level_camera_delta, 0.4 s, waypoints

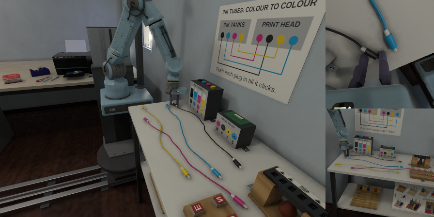R 57 374 801, -1 99 -14, -100 0 6, 24. Camera 388, 1 46 89, 100 -2 0

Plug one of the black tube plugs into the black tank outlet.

R499500492534503497495
